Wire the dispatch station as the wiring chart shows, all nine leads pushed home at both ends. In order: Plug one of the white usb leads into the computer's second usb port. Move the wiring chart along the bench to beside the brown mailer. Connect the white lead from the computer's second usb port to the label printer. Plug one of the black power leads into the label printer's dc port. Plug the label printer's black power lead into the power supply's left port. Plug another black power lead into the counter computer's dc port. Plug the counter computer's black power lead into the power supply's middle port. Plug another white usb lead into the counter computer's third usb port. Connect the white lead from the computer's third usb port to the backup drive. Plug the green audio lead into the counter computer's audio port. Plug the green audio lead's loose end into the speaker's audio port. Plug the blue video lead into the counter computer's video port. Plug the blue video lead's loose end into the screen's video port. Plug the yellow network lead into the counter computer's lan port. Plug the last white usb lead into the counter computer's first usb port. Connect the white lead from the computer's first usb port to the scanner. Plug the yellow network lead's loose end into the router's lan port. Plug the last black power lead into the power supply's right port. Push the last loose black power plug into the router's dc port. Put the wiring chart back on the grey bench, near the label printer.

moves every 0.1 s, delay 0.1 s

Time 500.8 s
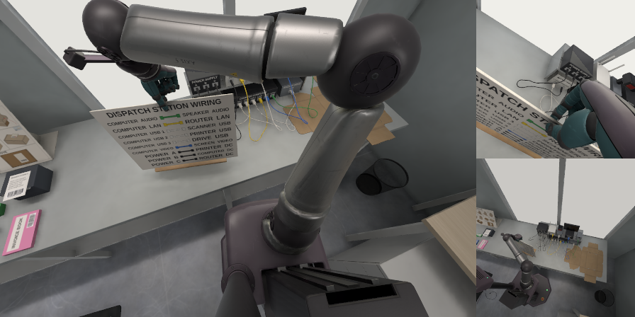C561 R438592344505599486484515598000t516538624i517551624m507545562r490543556l478542551e531532303 E494561

R458547519499500500500
R466550529497500499500
R472547539492500498500
R475542546488500496500
R479533545486500495500
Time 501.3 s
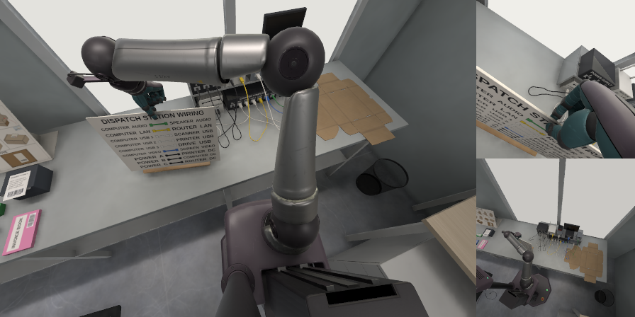C561 R426609354508598479484522596000t516538624i517551624m507545562r490543556l478542551e516545321 E494561

R484525540487500495500
R491516527490500496500
R495510513494499498500
R498506503
hold
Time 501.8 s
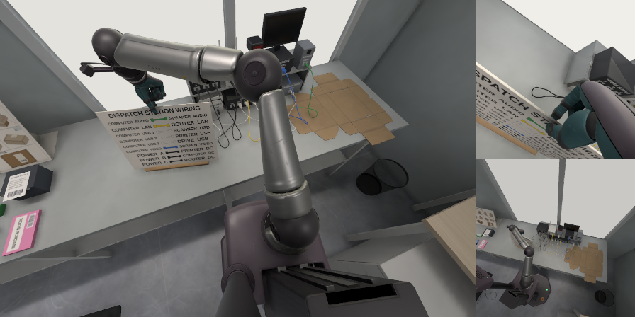C561 R421615365512594467486534593000t516538624i517551624m507545562r490543556l478542551e507556329 E494561

hold
hold
R501498499500500500500
hold
hold
hold
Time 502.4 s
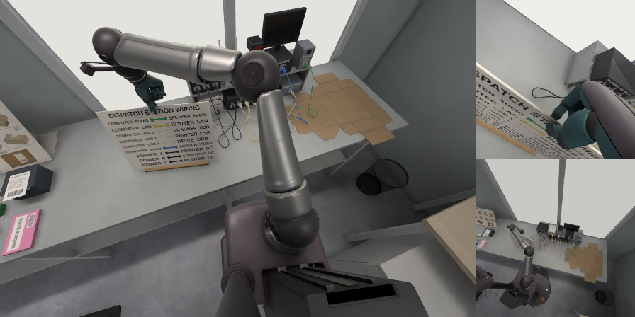C561 R421614365512594467486534593000t516538624i517551624m507545562r490543556l478542551e506557329 E494561

hold
R501498499
hold
R501498500
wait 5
R501499498t502519492i503482491
Rt501507498i501494498
Rt500499500i500501500
Rt500497500i499503500
Rt500495500i499504500
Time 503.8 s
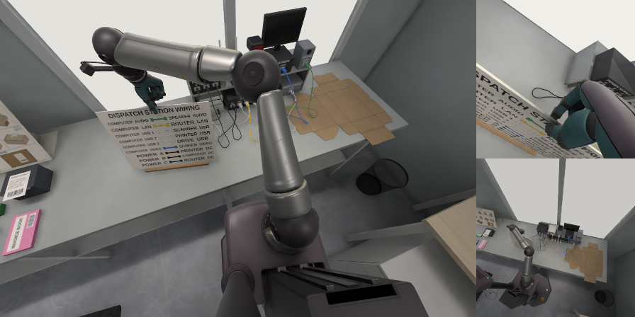C561 R421614365512594467486534593000t516537624i517553625m507545562r490543556l478542551e506557329 E494561

R502499499t500483500i498519500m500499505r500499504l500499504
Rt499486500i498522499m500499504l500499503
Ri498520498m500499507r500498507l501498506
Ri500510499m500500506r500500504l500500503
Rt500500501i500499501m500500506r500500504l500500503
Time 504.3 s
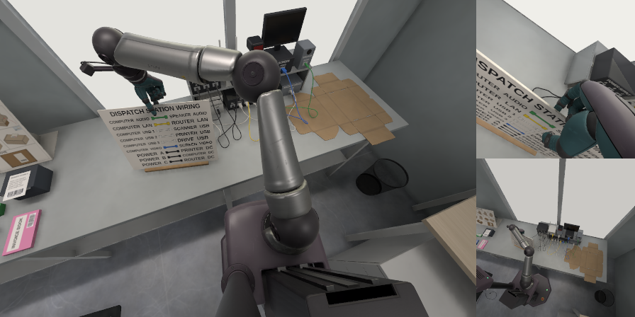C561 R421614365512594467486534593024t515521624i514577624m507543568r490541562l478540555e506557329 E494561

Ri501495502m500500504r500500502l500500502
Ri500494501r500500502
hold
Rr500500501l501500501
R501497500r500499501
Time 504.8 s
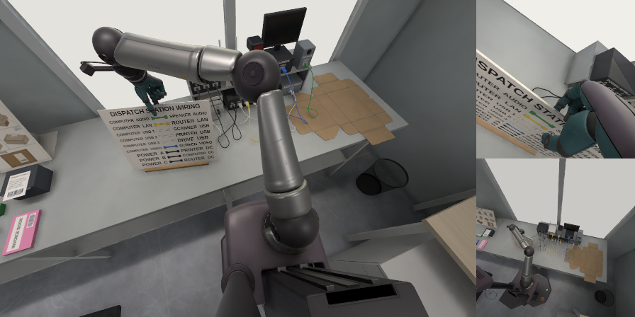C561 R421614365512594467486534593021t515522625i515573625m507543574r490541565l478540558e506557329 E494561

R501487502
R501474504r500499501l500499501
R502457502
R504445496
R514444484503502501500
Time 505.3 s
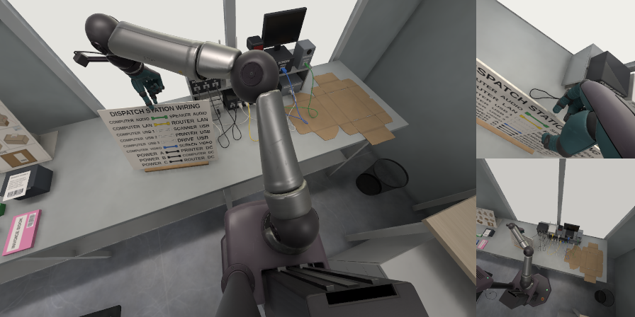C561 R421604366512594467486534593021t515522625i515573625m507543574r490540566l478539560e505555327 E494561

R525449471505505502500
R536458461508508503500
R544465456509510503500
R548471454510511503500
R549475453510511503500
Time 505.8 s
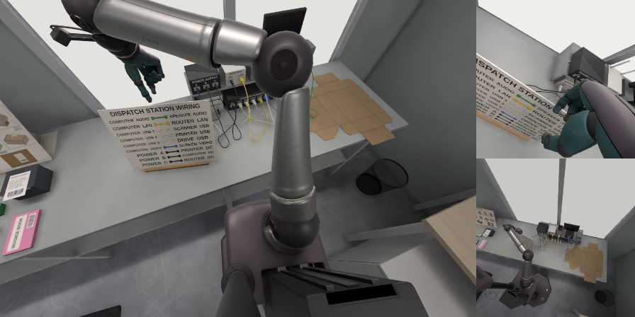C561 R433588354506597475493525597021t515522625i515573625m507543574r490540566l478539560e520541315 E494561

R550478452511511503500
R549479453511511502500e540462415
R544483458510510502500e528469411
R537486465508508501500e512476402
R525492476505506500500e499486418
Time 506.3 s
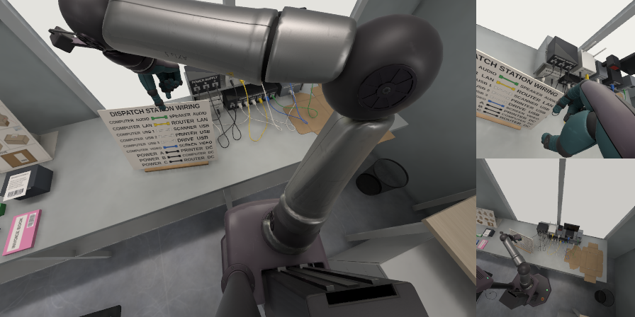C561 R450580338499599489506511599021t515522625i515573625m507543574r490540566l478539560e535527285 E494561

R515496486e494493445
hold
hold
hold
hold
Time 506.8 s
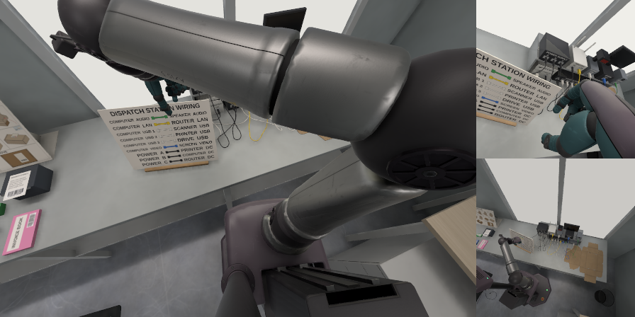C561 R453579335499600491509509599021t515522625i515573625m507543574r490540566l478539560e533525271 E494561

hold
hold
hold
hold
hold
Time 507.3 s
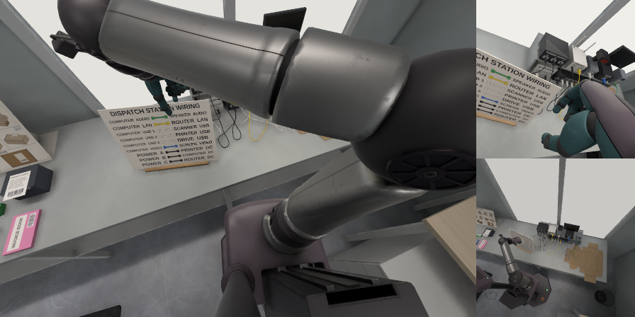C561 R453579335500600491509509599021t515522625i515573625m507543574r490540566l478539560e533525271 E494561

hold
hold
hold
hold
hold
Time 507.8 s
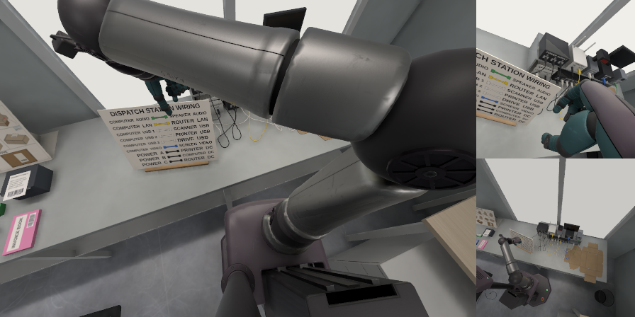C561 R453579335500600491509509599021t515522625i515573625m507543574r490540566l478539560e533525271 E494561

done
